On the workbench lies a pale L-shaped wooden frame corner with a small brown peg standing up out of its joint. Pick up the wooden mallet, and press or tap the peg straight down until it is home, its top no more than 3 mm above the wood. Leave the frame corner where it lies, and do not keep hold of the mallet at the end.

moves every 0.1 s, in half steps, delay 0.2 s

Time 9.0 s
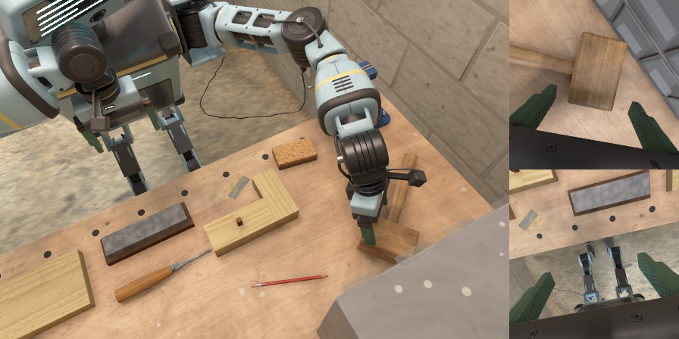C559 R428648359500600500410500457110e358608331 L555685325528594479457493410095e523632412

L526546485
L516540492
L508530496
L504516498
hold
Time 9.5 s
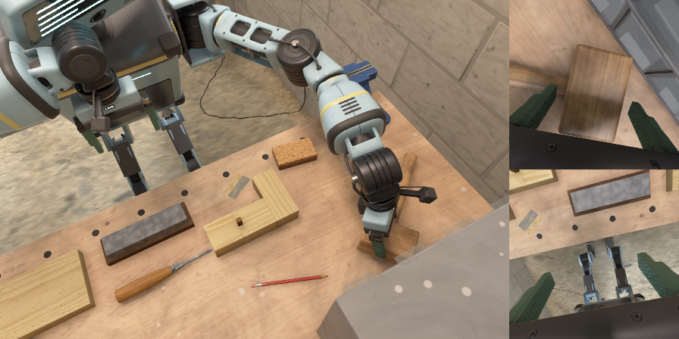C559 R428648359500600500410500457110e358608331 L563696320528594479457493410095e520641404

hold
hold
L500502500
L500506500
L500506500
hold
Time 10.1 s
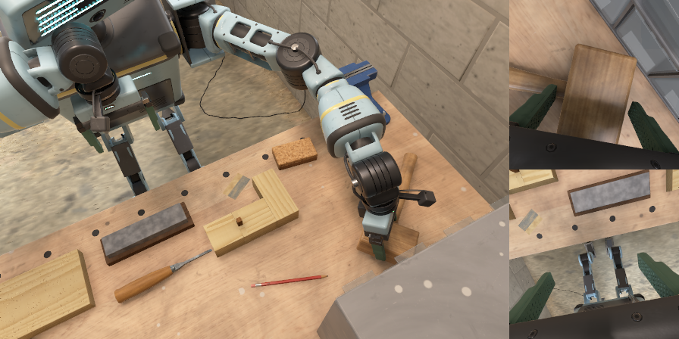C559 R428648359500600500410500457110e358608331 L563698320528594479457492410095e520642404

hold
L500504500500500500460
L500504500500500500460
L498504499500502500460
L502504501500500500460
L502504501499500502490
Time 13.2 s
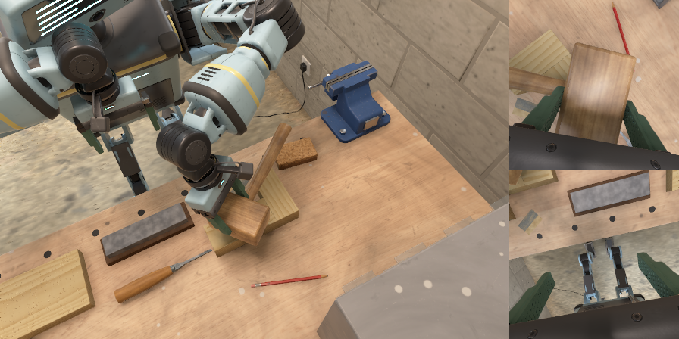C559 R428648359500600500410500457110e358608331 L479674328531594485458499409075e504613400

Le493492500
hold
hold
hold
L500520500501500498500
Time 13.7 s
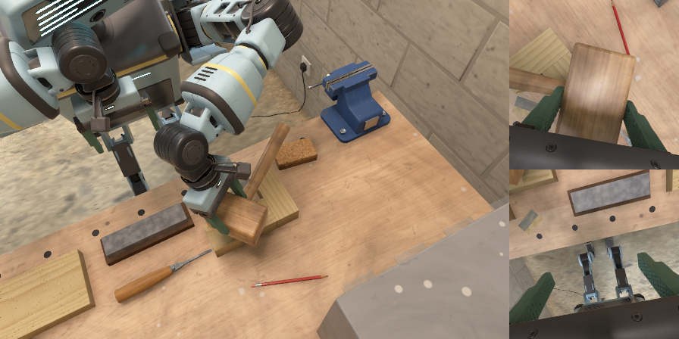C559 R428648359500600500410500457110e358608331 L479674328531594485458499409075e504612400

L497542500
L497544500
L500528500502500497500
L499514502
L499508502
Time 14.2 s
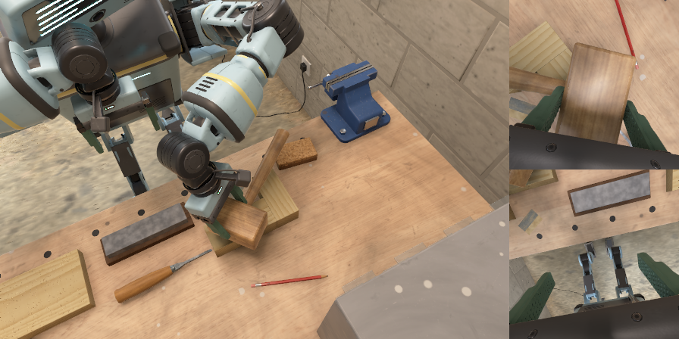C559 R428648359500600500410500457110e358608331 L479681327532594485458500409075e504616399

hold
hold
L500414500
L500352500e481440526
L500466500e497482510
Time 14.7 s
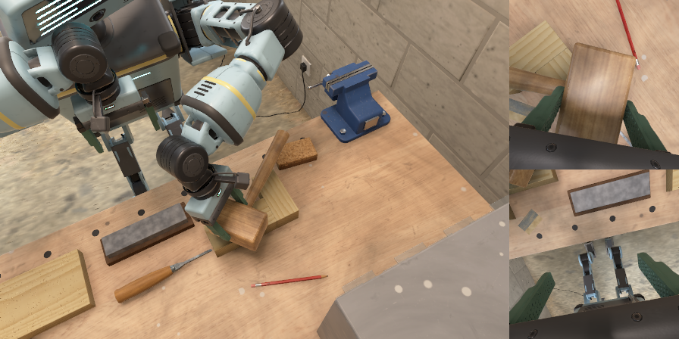C559 R428648359500600500410500457110e358608331 L479681328533593486458502409075e503614399

L498640503e517554477
L502648501e515560473
L503538500e504514495
L499422502e495470516
L499352502e486442529
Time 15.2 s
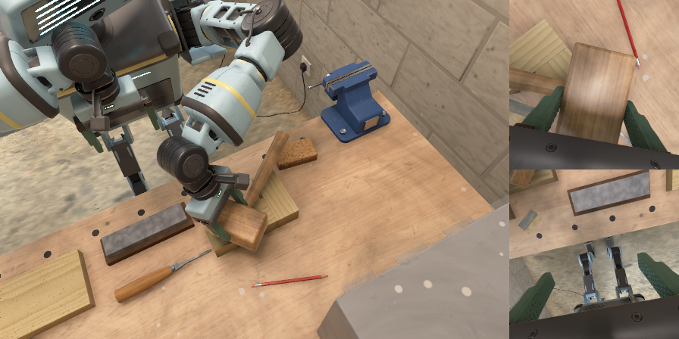C559 R428648359500600500410500457110e358608331 L479683327534593485458501409075e503616398

L500458500e496478512
L498632503e514550478
L502646501e516560475
L503536500e504514495
L504420498e496464522
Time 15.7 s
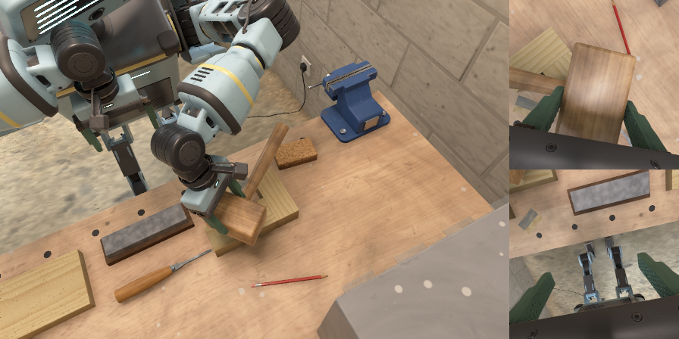C559 R427648360500600500410500457110e358608331 L479680328533593485458500409075e503615398

L502350497e486442529
L498456499e498484509
L496632505e512550477
L503646502
L503538500
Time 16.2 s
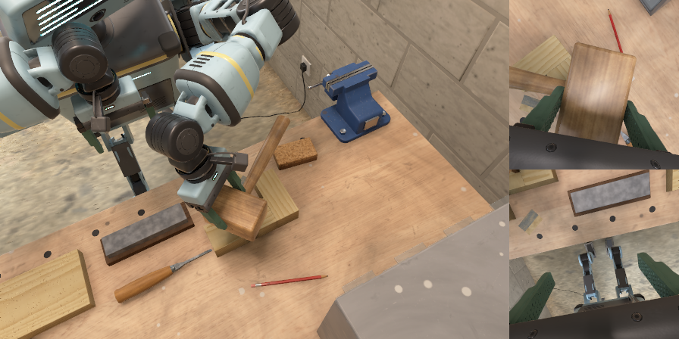C559 R427648360500600500410500457110e358607331 L479669327532593485458500409075e502611400

L499504502
hold
hold
R501502498
hold
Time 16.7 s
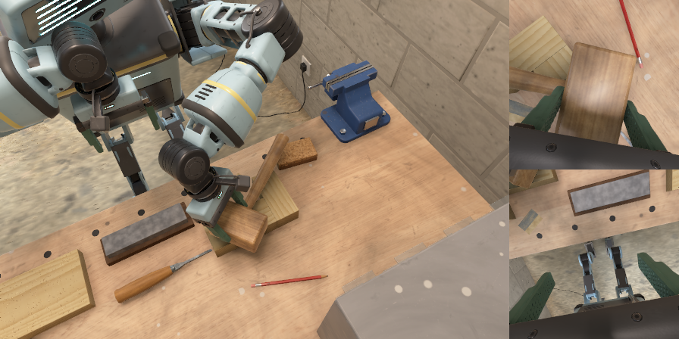C559 R428648360500600500410500457110e358608331 L479685328533593485458501409075e504617398

L502472501
L502388501
L500366500499500502500
L499512502e504504501
L500654503501502498500e515560473
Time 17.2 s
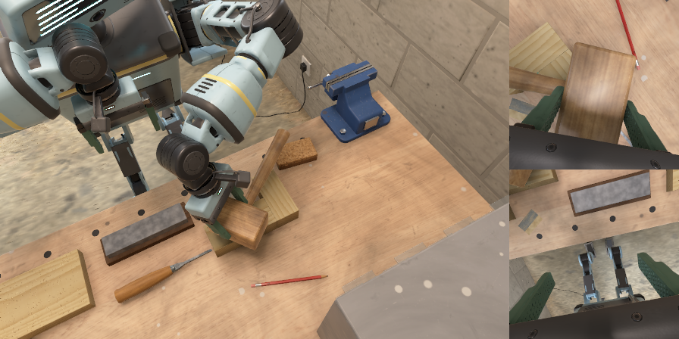C559 R428648359500600500410500457110e358608331 L479670327532593485458500409075e503610401

L502632501e509550477
hold
L499512502
L500504500
L500500500
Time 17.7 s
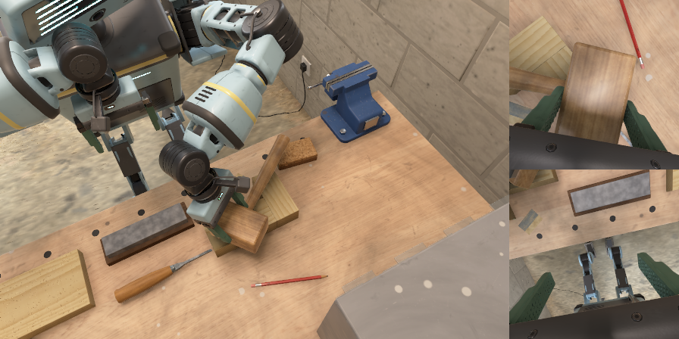C559 R427648360500600500410500457110e358608331 L479686328534593485457501410075e504617397

hold
hold
L499442502500500497500
L499408502502498494500
L498488499
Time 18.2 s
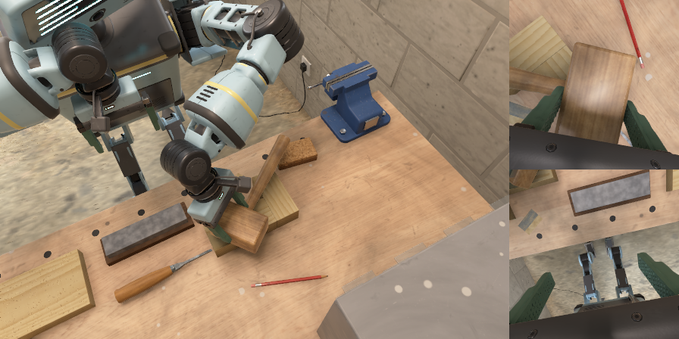C559 R428648360500600500410500457110e358608331 L479686328532593485457500410075e504617398

L497602500e504542478
L502602501e506540482
L502524501e498504496
L503460500e499480512
L503410500e495460521
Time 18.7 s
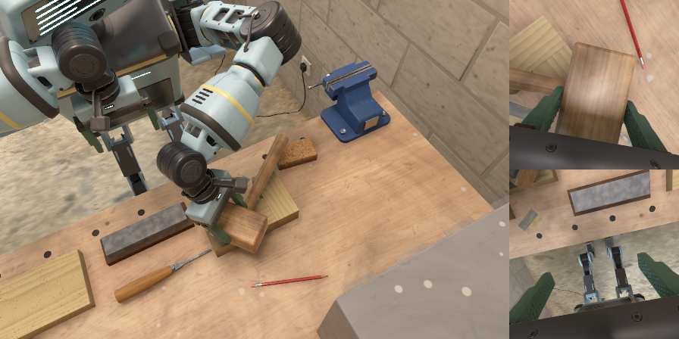C559 R427648360500600500410500457110e358608331 L479686328536592486458502409075e503617396

L501474498e498488506
L496588505e503536480
L499600502502502497500
hold
L504520498
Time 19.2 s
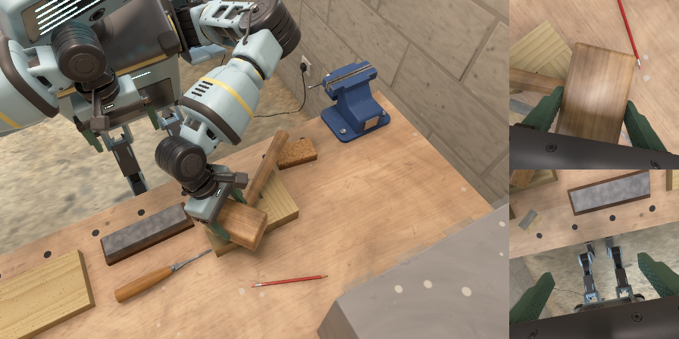C559 R427648360500600500410500457110e358608331 L479686328535593486458502409075e503617397

L504512498
L504508498
L504506498
hold
hold
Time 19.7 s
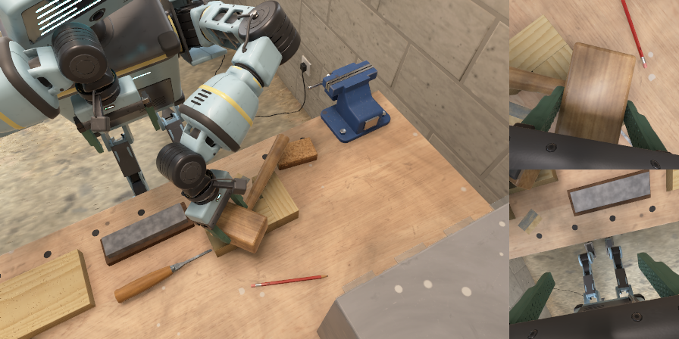C559 R428648360500600500410500457110e358608331 L479687328535592486457503410075e503617396

L504478498
L510452497
L538442498
L570454499497500500500
L594476500
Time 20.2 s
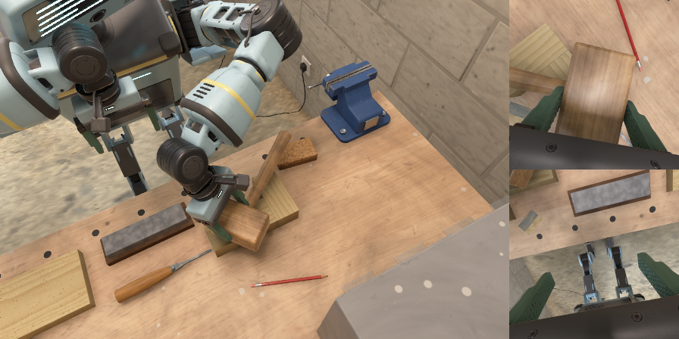C559 R428648359500600500410500457110e358608331 L480681327535593486457503410075e503616398

L603492499
L606498498498498499500e536512532
L604498497497500500500e533512532
L604496500497500500500e531516528
L604498500e527518525
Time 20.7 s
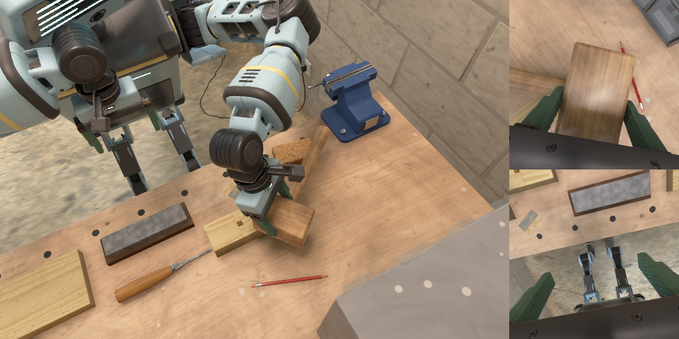C559 R428648359500600500410500457110e358608331 L507677327534592483457500410075e513617407

L604498497498500499500e523520519
L603498499498500499500e518518516
L603498499497500500500e514518511
L603498499e511522506
L603504499498498499500e507526498
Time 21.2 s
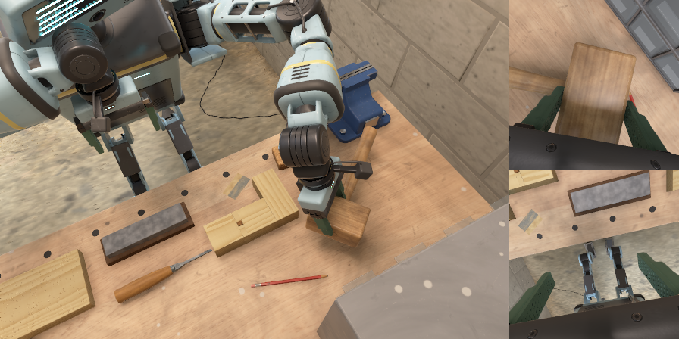C559 R428648359500600500410500457110e358608331 L535677326533593481456497410075e521622413

L594518497498498499500e503530490
L564546497498500499500e504532491
L533570499
L512574501
L500564500
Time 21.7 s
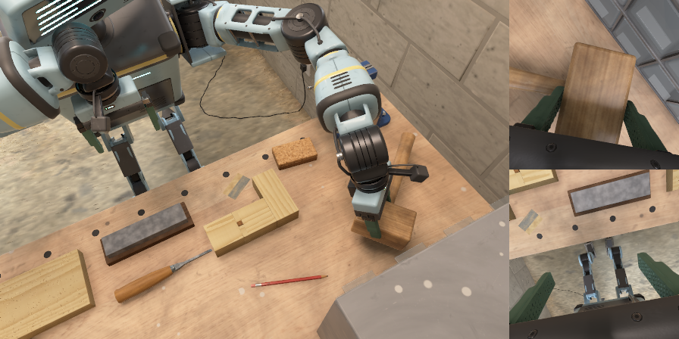C559 R428648359500600500410500457110e358607331 L559687325532592479457495410075e523632412

L497546500
L499532502
L499514502
hold
hold
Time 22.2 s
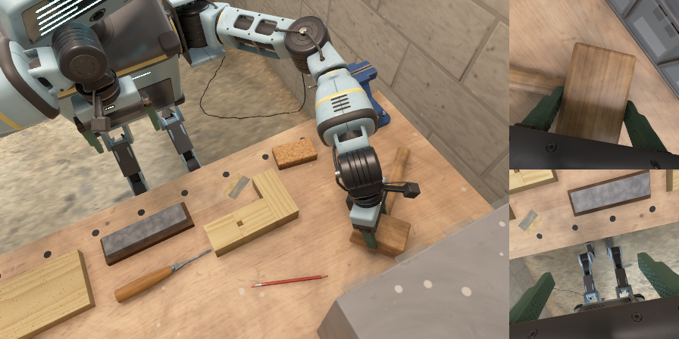C559 R428648359500600500410500457110e358608331 L559698325533592479457495410075e524637412

L500498500
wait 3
L500500500500500500520
L500502500
L499506502
hold
L500504500
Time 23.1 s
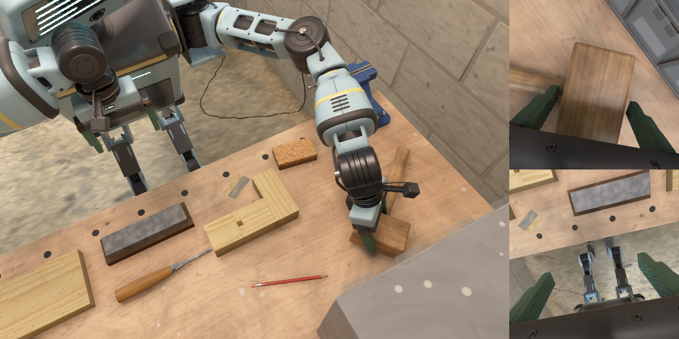C559 R428648359500600500410500457110e358608331 L559698325533592479457495410095e524637411

hold
L500500500499500502500
L500482500
L500458500
L496434502
L489420504
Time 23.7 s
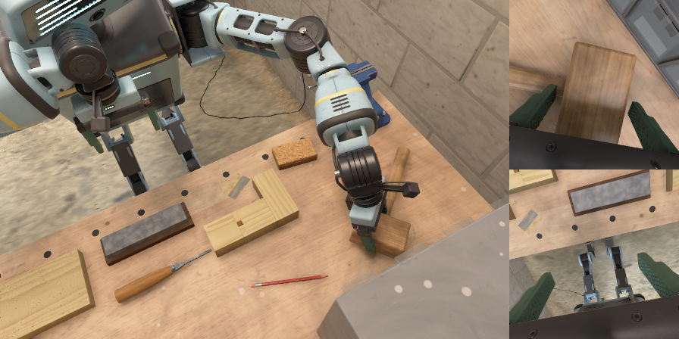C559 R428648359500600500410500457110e358608331 L559696325532592479457495410095e524636412

L484422508
L483430510
L484442511
L486454509
L491474506
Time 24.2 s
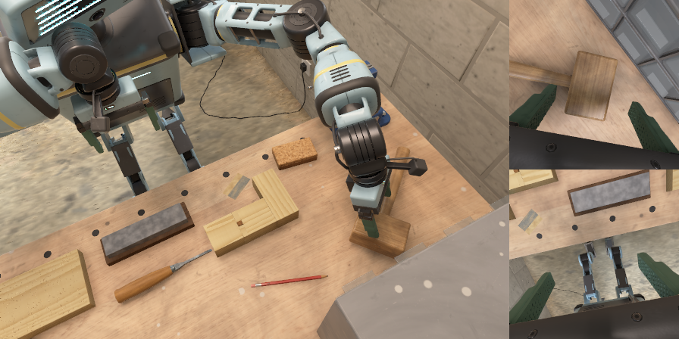C559 R428648359500600500410500457110e358608331 L556676327533592479457495410095e524627416

hold
L500500500
hold
hold
hold
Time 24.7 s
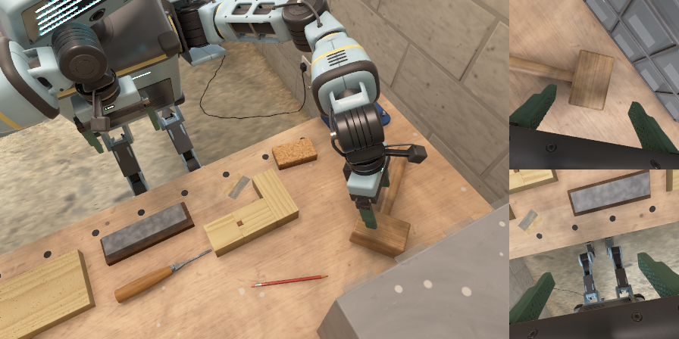C559 R428648359500600500410500457110e358608331 L554671328532592479457495410095e524625416

hold
hold
hold
hold
hold
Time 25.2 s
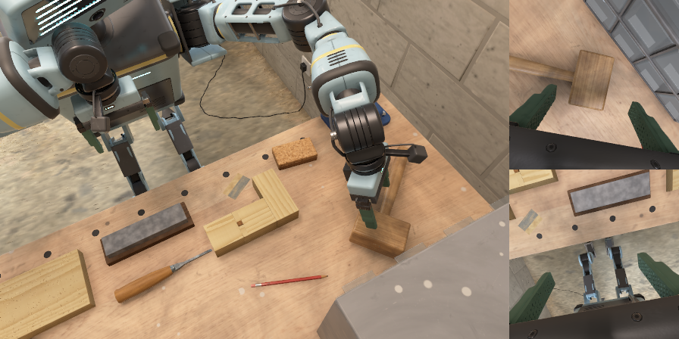C559 R428648359500600500410500457110e358608331 L554671328532592479457495410095e524625416

done
